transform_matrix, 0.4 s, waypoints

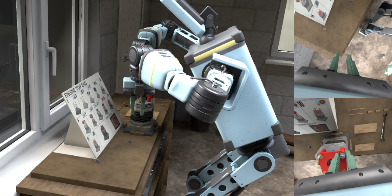R 449 -97 232, -1 0 -100, 13 -99 0, 22. L 349 391 272, 2 -4 -100, -97 -26 -1, 24. Base. Camera 128 1473 665, 16 -94 -29, -98 -19 7
right matrix: 0.992 0.127 -0.008 0.449 0.127 -0.992 -0.004 -0.097 -0.008 0.003 -1.000 0.232; gripper: 0.022
left matrix: 0.258 -0.966 0.017 0.349 -0.965 -0.259 -0.042 0.391 0.045 -0.006 -0.999 0.272; gripper: 0.024
base: 0.000 0.000 0.000

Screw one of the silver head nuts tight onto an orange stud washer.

right matrix: 0.519 0.855 -0.009 0.449 0.855 -0.519 -0.003 -0.097 -0.007 -0.006 -1.000 0.233
left matrix: 0.258 -0.966 0.018 0.349 -0.965 -0.259 -0.042 0.391 0.045 -0.006 -0.999 0.273
